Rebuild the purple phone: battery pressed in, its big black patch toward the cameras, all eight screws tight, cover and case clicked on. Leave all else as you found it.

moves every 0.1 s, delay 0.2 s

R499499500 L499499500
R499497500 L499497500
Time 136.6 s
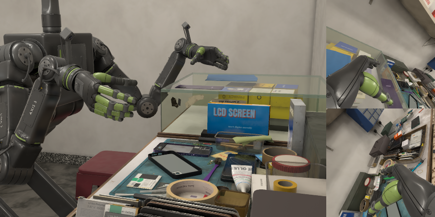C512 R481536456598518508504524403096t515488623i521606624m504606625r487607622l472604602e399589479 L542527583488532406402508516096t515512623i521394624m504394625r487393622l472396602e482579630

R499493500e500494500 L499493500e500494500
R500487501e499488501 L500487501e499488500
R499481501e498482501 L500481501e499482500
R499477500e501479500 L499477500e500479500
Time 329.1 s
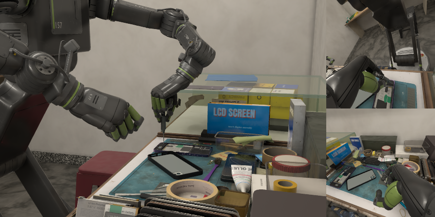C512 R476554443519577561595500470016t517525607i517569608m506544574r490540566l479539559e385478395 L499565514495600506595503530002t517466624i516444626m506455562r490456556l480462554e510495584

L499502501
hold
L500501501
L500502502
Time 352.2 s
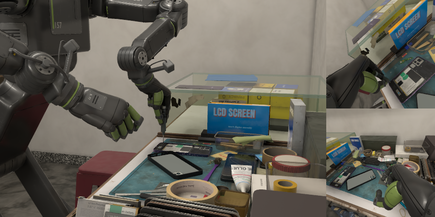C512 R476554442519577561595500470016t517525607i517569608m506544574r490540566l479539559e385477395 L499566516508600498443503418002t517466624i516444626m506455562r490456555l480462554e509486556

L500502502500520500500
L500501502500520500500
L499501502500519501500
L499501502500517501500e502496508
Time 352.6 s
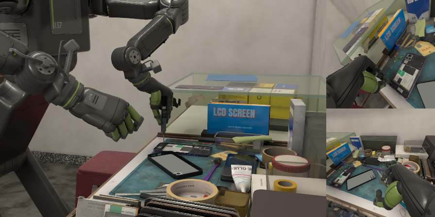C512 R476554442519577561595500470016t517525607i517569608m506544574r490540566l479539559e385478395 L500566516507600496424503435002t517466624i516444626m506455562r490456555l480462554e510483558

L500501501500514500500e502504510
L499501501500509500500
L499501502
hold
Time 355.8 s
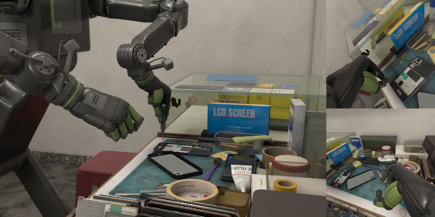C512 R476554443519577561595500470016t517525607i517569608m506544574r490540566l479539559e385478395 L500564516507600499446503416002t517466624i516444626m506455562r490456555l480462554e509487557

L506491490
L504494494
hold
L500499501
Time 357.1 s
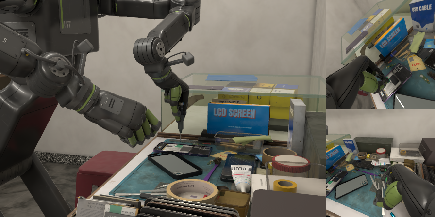C512 R488555429519577561595501470016t517525607i517569608m506544574r490540566l479539559e395477384 L514561498507600499446503416002t517466624i516444626m506455562r490456555l480462554e518485544

hold
hold
hold
hold
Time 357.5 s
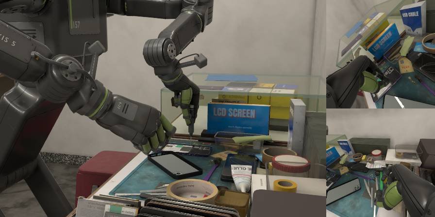C512 R492554424519577561595500470016t517525607i517569608m506544574r490540566l479539559e400478376 L518560493507600499446503416002t517466624i516444626m506455562r490456555l480462554e525484536

hold
hold
hold
hold
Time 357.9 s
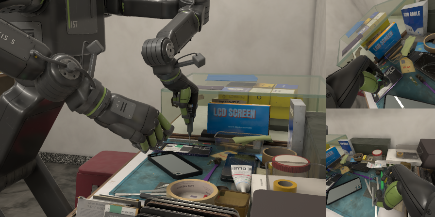C512 R492555424519576562595501470016t517525607i517569608m506544574r490540566l479539559e401477376 L518560493507600499446503416002t517466624i516444626m506455562r490456555l480462554e524485536

hold
L499499502499492500500e499497495
L499500501499483500500e498495492
L499500500500475500500e497494489
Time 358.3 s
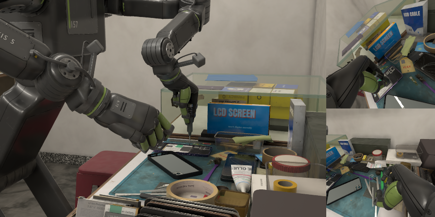C512 R492554424519577561595500470016t517525607i517569608m506544574r490540566l479539559e400478376 L517560494507600499447503415002t517466624i516444626m506455562r490456555l480462554e524485536

L499499500500467500500e497497490
L499499500500457500500
L499500501500449500500
L500501501500446500500
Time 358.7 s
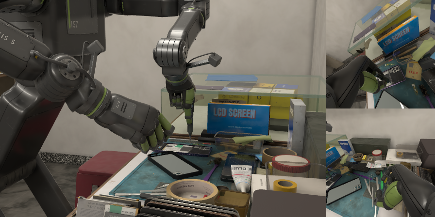C512 R492554424519577561595500470016t517525607i517569608m506544574r490540566l479539559e401477376 L517560493508600502487503401002t517466624i516444626m506455562r490456555l480462554e523483533

L501502501500446500500
L501503501499446500500
L501503501499446499500
L501502501500446499500
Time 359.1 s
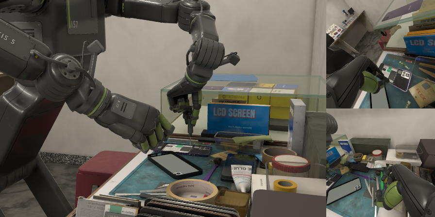C512 R492554424519577561595500470016t517525607i517569608m506544574r490540566l479539559e401477376 L517562493503600507570503429002t517466624i516444626m506455562r490456555l480462554e524491538

L501502501500447500500
L502502502499453500500
L501502502499461500500
L500501501500471500500
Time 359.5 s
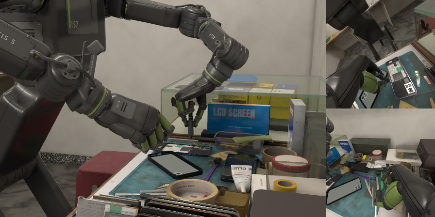C512 R492554424519577561595500470016t517525607i517569608m506544574r490540566l479539559e400477376 L518563493497600508600503498002t517466624i516444626m506455562r490456555l480462554e526495553

L500501501500480500500
L500500501499489500500
hold
hold
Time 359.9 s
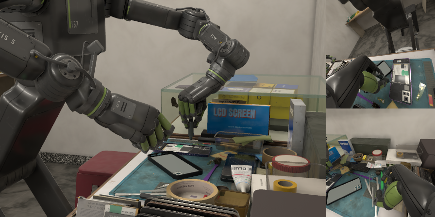C512 R492554424519577561595500470016t517525607i517569608m506544574r490540566l479539559e400477376 L518564493495600507596503529002t517466624i516444626m506455562r490456555l480462554e526496561

hold
L498503501
L498506501
L498505501
L499503501
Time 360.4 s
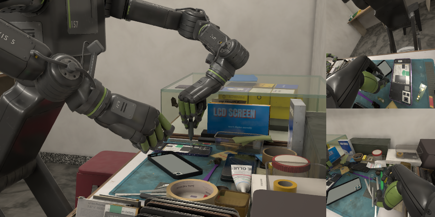C512 R492554424519577561595500470016t517525607i517569608m506544574r490540566l479539559e401477376 L518564493495600506595503530002t517466624i516444626m506455562r490456555l480462554e525496562

hold
L500501501
L500502502
L499502502
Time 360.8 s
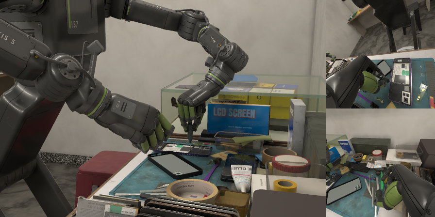C512 R492554424519577561595500470016t517525607i517569608m506544574r490540566l479539559e401477376 L518566493495600506595503530002t517466624i516444626m506455562r490456555l480462554e525497562

hold
hold
L500499502
L500497502
L500497502
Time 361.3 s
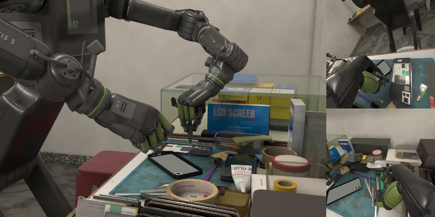C512 R492554424519577561595500470016t517525607i517569608m506544574r490540566l479539559e401477376 L518566493495600506595503530002t517466624i516444626m506455562r490456555l480462554e525497562

hold
L500499501
L500501501
L499502501
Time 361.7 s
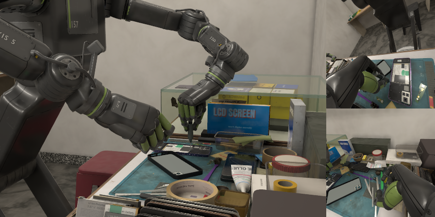C512 R492554424519577561595500470016t517525607i517569608m506544574r490540566l479539559e401477376 L518565493495600506595503530002t517466624i516444626m506455562r490456555l480462554e525497562

hold
L499501501
L500502501
hold
hold
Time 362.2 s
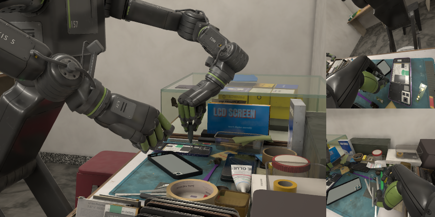C512 R492554424519577561595500470016t517525607i517569608m506544574r490540566l479539559e400477376 L518566493495600506595503530002t517466624i516444626m506455562r490456555l480462554e525497562

hold
L499502502500507499500
L498501502500514499500
L498501501501518500500
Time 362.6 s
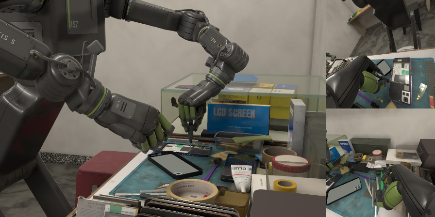C512 R492554424519577561595500470016t517525607i517569608m506544574r490540566l479539559e401477376 L518566493495600506596503529002t517466624i516444626m506455562r490456555l480462554e525497562

L499502501500521500500
L499501502500520500500
L499501503500517500500
L499501502500510500500
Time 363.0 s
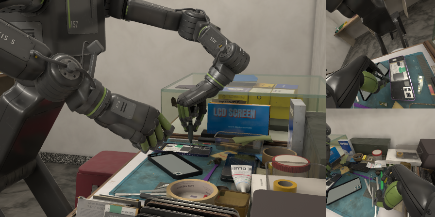C512 R492554424519577561595500470016t517525607i517569608m506544574r490540566l479539559e401477376 L518566493497600507600503499002t517466624i516444626m506455562r490456555l480462554e525496553

hold
hold
hold
hold
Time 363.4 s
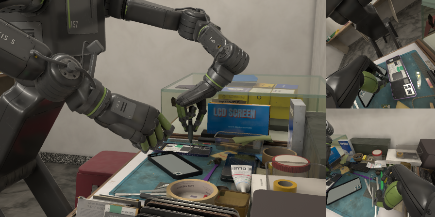C512 R492554424519577561595500470016t517525607i517569608m506544574r490540566l479539559e401477376 L518566493498600507600503490002t517466624i516444626m506455562r490456555l480462554e525496551

hold
hold
hold
hold
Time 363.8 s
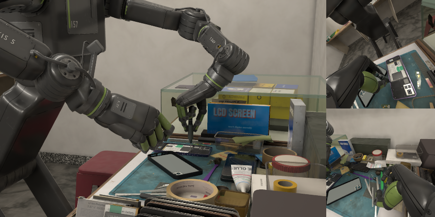C512 R492554424519577561595500470016t517525607i517569608m506544574r490540566l479539559e401477376 L518566493498600507600503490002t517466624i516444626m506455562r490456555l480462554e525496551

hold
hold
L499501502500507500500
L499501502500514500500
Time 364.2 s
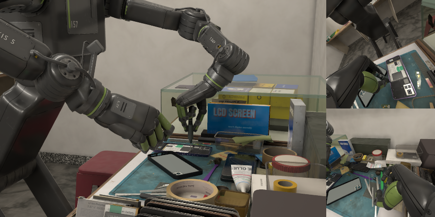C512 R492554424519577561595500470016t517525607i517569608m506544574r490540566l479539559e401477376 L518566493498600507600503490002t517466624i516444626m506455562r490456555l480462554e525496551

L499501502500519500500
L499501502500521500500
L499501502500520500500
L499501502501517500500
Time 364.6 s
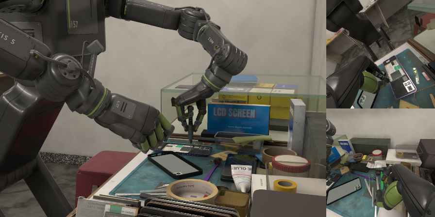C512 R492554424519577561595500470016t517525607i517569608m506544574r490540566l479539559e401477376 L518566493500600507594503466002t517466624i516444626m506455562r490456555l480462554e525495546

L499501502501510500500
hold
hold
hold
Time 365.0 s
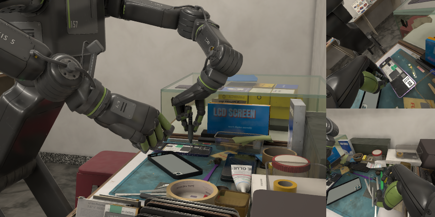C512 R492554424519577561595500470016t517525607i517569608m506544574r490540566l479539559e401477376 L518566493501600508588503452002t517466624i516444626m506455562r490456555l480462554e524495543

hold
hold
hold
hold
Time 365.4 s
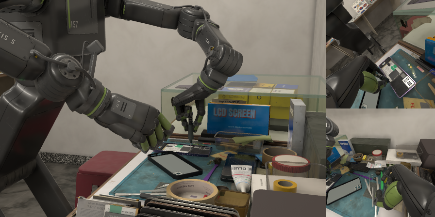C512 R492554424519577561595500470016t517525607i517569608m506544574r490540566l479539559e401477376 L518566494501600508588503452002t517466624i516444626m506455562r490456555l480462554e524495542

hold
hold
hold
hold
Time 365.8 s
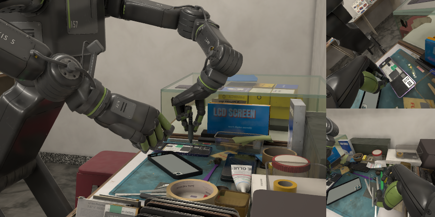C512 R492554424519577561595500470016t517525607i517569608m506544574r490540566l479539559e401477376 L518566494501600508588503452002t517466624i516444626m506455562r490456555l480462554e524495542

L499501502499507500500
L499501502499514500500
L498501501500519500500
L499501501500521500500
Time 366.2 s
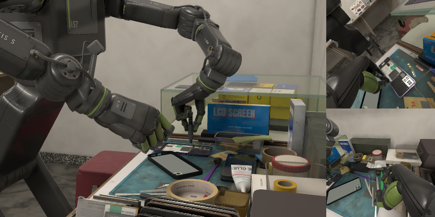C512 R492554424519577561595500470016t517525607i517569608m506544574r490540566l479539559e401477376 L518566494502600507582503443002t517466624i516444626m506455562r490456555l480462554e524494541

L499501502500520500500
L499501502500517500500
L499501502500510500500
hold
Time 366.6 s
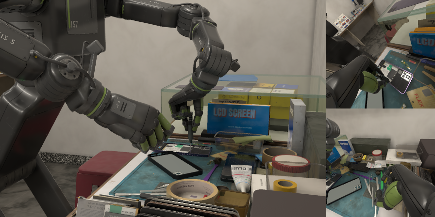C512 R492554424519577561595500470016t517525607i517569608m506544574r490540566l479539559e401477376 L518566494503600507566503425002t517466624i516444626m506455562r490456555l480462554e523493538

hold
hold
hold
hold
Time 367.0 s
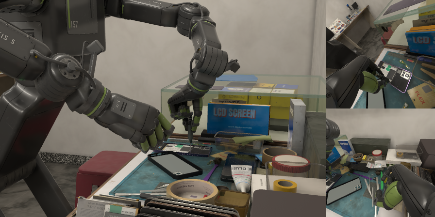C512 R492554424519577561595500470016t517525607i517569608m506544574r490540566l479539559e401477376 L518566494504600506561503421002t517466624i516444626m506455562r490456555l480462554e523493537

hold
hold
hold
hold
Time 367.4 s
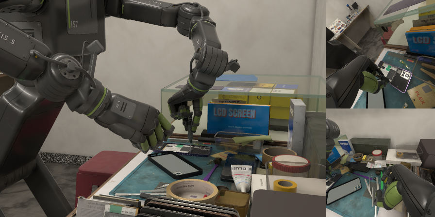C512 R492554424519577561595500470016t517525607i517569608m506544574r490540566l479539559e401477376 L518566494504600506561503421002t517466624i516444626m506455562r490456555l480462554e523493537

hold
L500501502500507500500
L500501502500514500500
L499501502500519500500
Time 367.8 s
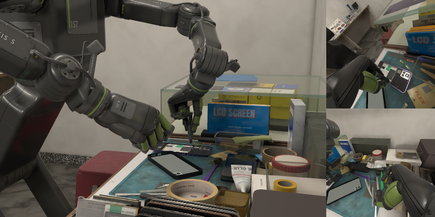C512 R492554424519577561595500470016t517525607i517569608m506544574r490540566l479539559e401477376 L518566494504600506558503419002t517466624i516444626m506455562r490456555l480462554e523493537

L499501502500521499500
L499501503500520500500
L500501502500517500500
L500501502500510500500
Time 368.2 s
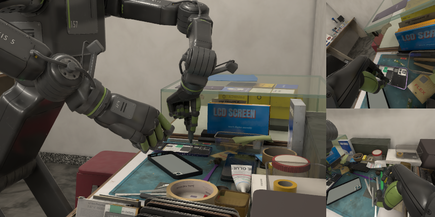C512 R492554424519577561595500470016t517525607i517569608m506544574r490540566l479539559e401477376 L518566494506600505533503406002t517466624i516444626m506455562r490456555l480462554e523491535

hold
hold
hold
hold
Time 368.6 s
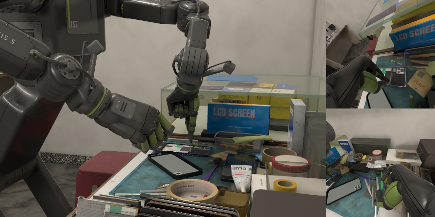C512 R492554424519577561595500470016t517525607i517569608m506544574r490540566l479539559e401477376 L518566494506600504525503403002t517466624i516444626m506455562r490456555l480462554e523490534

hold
hold
hold
hold
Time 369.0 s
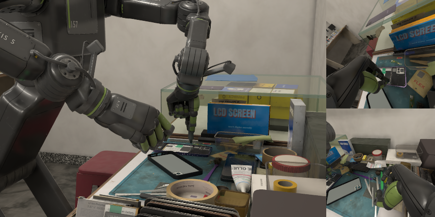C512 R492554424519577561595500470016t517525607i517569608m506544574r490540566l479539559e401477376 L518566494506600504525503403002t517466624i516444626m506455562r490456555l480462554e523490534

hold
hold
L499501502500507500500
L499501502500514500500
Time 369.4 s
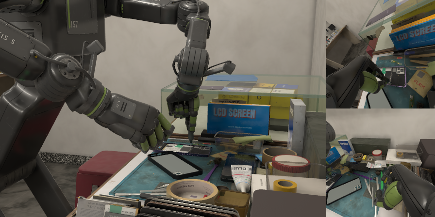C512 R492554424519577561595500470016t517525607i517569608m506544574r490540566l479539559e401477376 L518566494506600504525503403002t517466624i516444626m506455562r490456555l480462554e523490534

L499501502500519500500
L500501502500521500500
L500501502500520500500
L499501502500517500500
